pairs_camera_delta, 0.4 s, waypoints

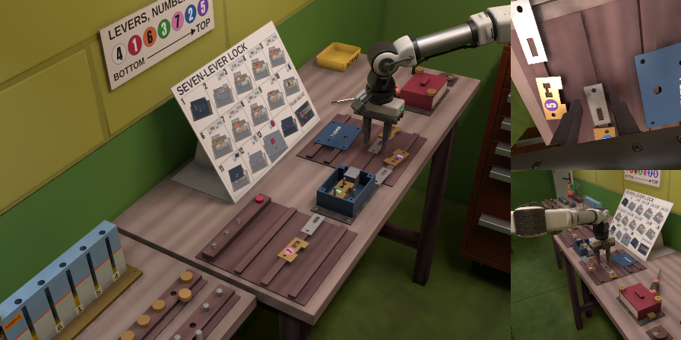R 303 -74 1533, 4 81 58, -84 -29 46, 38. Base. Camera 882, -4 -81 -59

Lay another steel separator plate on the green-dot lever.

position x=+0 y=+12 z=+8 rotation rx=+0.0 ry=+0.0 rz=+0.1
